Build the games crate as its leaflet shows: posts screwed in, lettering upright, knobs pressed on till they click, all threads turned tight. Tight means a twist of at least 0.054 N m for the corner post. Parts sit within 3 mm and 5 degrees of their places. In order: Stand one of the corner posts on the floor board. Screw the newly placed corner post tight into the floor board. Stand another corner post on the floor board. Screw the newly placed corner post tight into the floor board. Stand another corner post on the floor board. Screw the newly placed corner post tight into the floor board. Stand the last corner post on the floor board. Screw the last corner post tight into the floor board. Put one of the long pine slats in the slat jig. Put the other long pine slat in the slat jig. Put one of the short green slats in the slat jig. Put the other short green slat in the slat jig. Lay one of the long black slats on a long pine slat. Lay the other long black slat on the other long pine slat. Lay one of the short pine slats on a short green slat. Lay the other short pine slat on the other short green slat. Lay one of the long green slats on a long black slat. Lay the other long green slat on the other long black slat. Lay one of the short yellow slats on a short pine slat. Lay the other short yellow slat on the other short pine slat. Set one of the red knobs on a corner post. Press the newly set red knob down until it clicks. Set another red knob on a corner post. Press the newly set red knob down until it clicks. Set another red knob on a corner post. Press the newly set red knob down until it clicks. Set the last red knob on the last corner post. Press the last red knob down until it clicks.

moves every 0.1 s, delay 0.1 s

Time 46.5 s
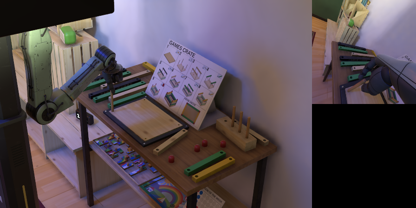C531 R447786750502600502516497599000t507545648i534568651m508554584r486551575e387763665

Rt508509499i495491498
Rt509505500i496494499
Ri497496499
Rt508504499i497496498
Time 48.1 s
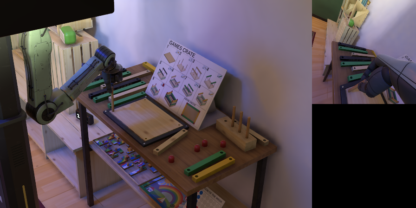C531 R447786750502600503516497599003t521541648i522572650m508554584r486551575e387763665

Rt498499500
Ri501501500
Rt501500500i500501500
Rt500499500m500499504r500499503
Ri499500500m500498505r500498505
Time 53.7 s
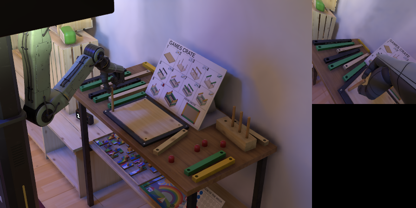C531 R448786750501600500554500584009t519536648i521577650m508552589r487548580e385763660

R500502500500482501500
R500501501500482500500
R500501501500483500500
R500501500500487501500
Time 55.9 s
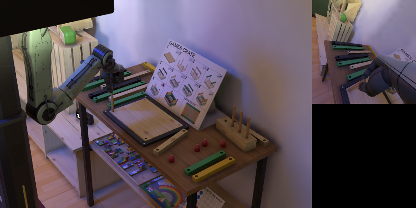C531 R448786750500600500533500594000t519543648i521570650m508553586r487548577e386763664

R501501499500517499500t502513496i502485495m500500496r500500497
R501501499500518499500t503515495i502484494m500500496r500501497
R501501499500517499500t504517494i503483493m500500496r500501497
R501501499500510500500t505518494i503482493m500500496r500501497
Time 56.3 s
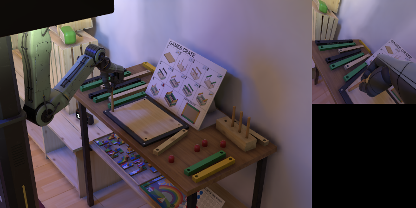C531 R448786750500600500557500582000t517543648i522568650m508553581r487549573e385763660

Rt506518494r500501497
Rm500501498r500501497
hold
R501501498500502499500t507518494i503483494m500501499r500501499
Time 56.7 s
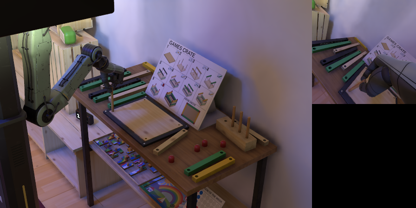C531 R447786750500600500564500577000t517544648i522568650m508553577r487550569e385763660

R501501498500508500500
R501501498499514500500
R501501499499517500500
R501501499500518500500
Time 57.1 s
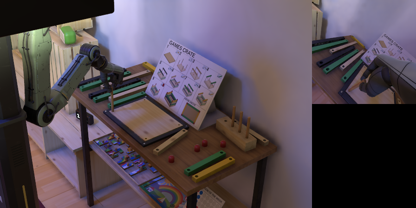C531 R448786750500600500572500569000t517544648i522568650m508554576r487551568e386763659

R501501498500518500500t508517494
R501501498499517500500t509515495i502485495
R501501499499511500500t510518494i502483494
hold
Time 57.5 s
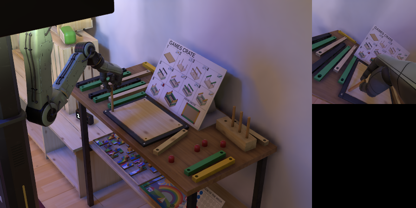C531 R448786750500600500588500548000t516544648i523568650m508554576r487551568e388763660

Rt510518494
hold
R500501500500500500500
hold
Rt511518494i502484494
hold
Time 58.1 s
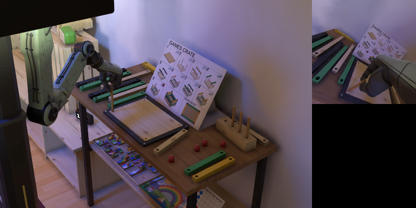C531 R448786750500600500589500545000t516543648i523567650m508554576r487551568e388763661

Rt511519493
hold
Rt505518493
Rt497514495i502483493
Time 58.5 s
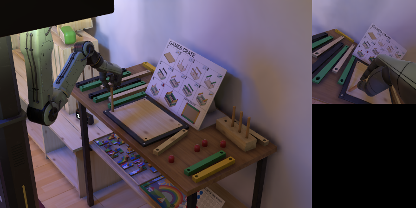C531 R447786751500600500589500545000t528547647i522567650m508554576r487551568e389763661

Rt491507498i502484493
Rt491505498i502486494
Rt493503498i502488495
Rt492494500i500498498m500498504r500499504
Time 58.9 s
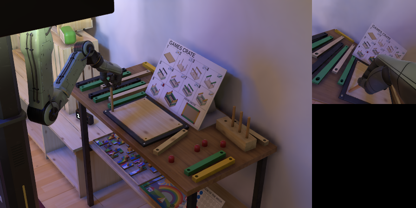C531 R448786751500600500589500545000t530554645i522564649m508554576r487551568e389763661

Rt490484503i498509501m499498511r500497508
Rt490480504i498514502m500499507r500499507
Rt489481504m500500504r500499507
R500501498t493489502m500500503r500499505
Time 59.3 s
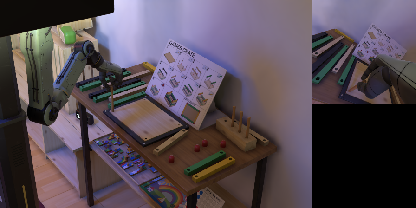C531 R448786751500600500590500545006t523538648i521575651m508552585r487549575e389763661

Rt498498500m500499504
Rt500502500m500500503
Rt501503500m500501502
hold
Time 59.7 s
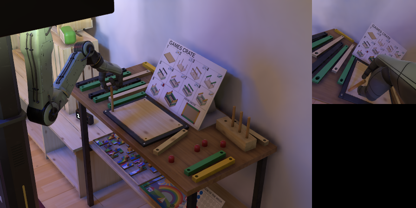C531 R448786750500600500589500545012t519534648i520578651m508552589r487548580e388763661

hold
R500490499t500498500i499503500
R503480498t500498500
R518478494
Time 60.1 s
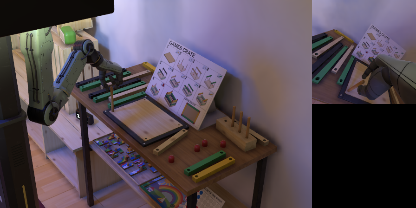C531 R448783750500600500589500545013t519534649i520580651m508553589r487548580e389763662

R534481489499500500500
R545484486
R549488484
R550491484
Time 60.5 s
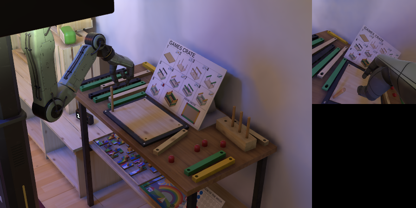C531 R463774745499600500589501545014t519533649i520581651m508553590r487548580e392764669

R550493484
R551493484
R551494484
R551495484
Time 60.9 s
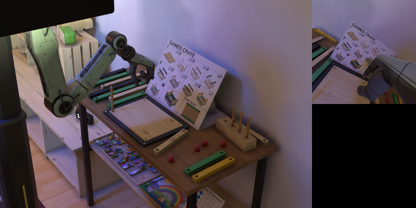C531 R486771738499600500589501545014t519533649i520581651m508553590r487548580e402763678

R550496485
R550496484
R551497484500501499500
R551498484
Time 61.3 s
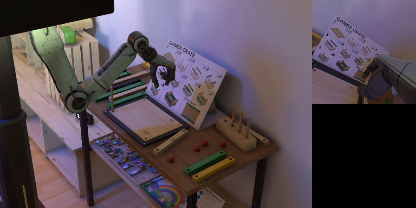C531 R508768730499600500589501545014t519533649i520581651m508553590r487548580e417760682

R551499485500502499500
R551500485
R551501485500502499500
R550502485500503499500
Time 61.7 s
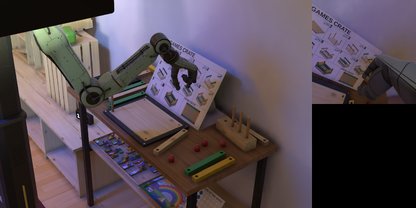C531 R531768723499600500590501543014t519533649i520581651m508553590r487548580e433755684

R550503485500503498500
R551505485
R551507485500502499500
R550509485500503499500
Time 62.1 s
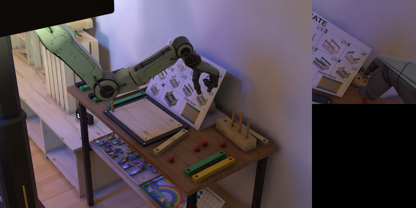C531 R553769716499600500592501540014t519533649i520581651m508553590r487548580e449747683

R549510486
R545512487500502498500
R540513489500502498500
R532512491
